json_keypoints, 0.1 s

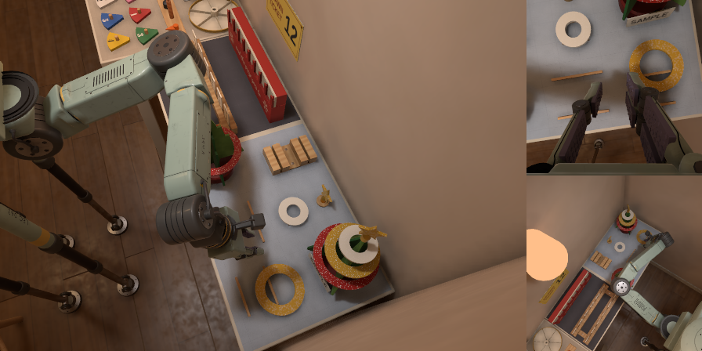R 605 -384 135, 42 -3 -91, -14 -99 -3, 31. Base. Camera 533 -574 859, 19 41 -89, 94 -34 4
{"arm": {"points": [554.9, -380.3, 243.6, 608.4, -359.0, 135.3, 601.4, -409.1, 133.8]}, "base": [0.0, 0.0, 0.000]}

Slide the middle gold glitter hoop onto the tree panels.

{"arm": {"points": [571.1, -438.9, 237.6, 615.3, -414.4, 125.8, 613.0, -465.0, 125.3]}, "base": [0.0, -0.1, 0.000]}
